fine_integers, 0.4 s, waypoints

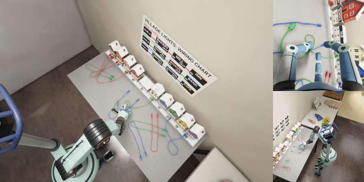R 492 91 96, 69 45 -56, 71 -56 43, 34, tips 0 -25 147, 21 13 147, -22 12 147. Base. Camera 322 -143 1247, 27 23 -93, 74 -67 5
49226,9122,9635,-23357,-14683,-14654,3362,0,-2453,14654,2138,1262,14682,-2190,1223,14668,0,0,0

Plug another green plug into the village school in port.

42085,13670,8329,-20965,-16902,-13397,3329,0,-2450,14656,2123,1254,14634,-2201,1219,14663,-1,11,0
